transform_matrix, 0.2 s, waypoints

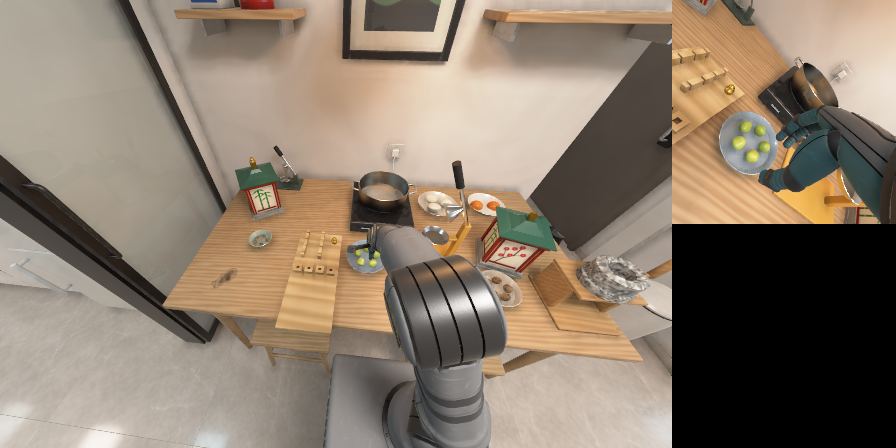R 476 99 204, 0 -1 -100, 100 0 0, 40, tips 13 13 104, 20 65 105, 5 66 106. Base. Head 6 46. Camera 20 168 788, 69 7 -72, 10 -100 0
matrix: 0.002 1.000 0.000 0.476 1.000 -0.002 -0.005 0.099 -0.005 0.000 -1.000 0.204; gripper: 0.040; thumb: 0.013 0.013 0.104; index: 0.020 0.065 0.105; middle: 0.005 0.066 0.106
base: 0.000 0.000 0.000
head: 0.100 0.800

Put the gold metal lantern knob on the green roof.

matrix: 0.008 1.000 0.001 0.476 1.000 -0.008 0.003 0.099 0.003 0.001 -1.000 0.204; thumb: 0.013 0.012 0.104
base: -0.003 0.047 0.001
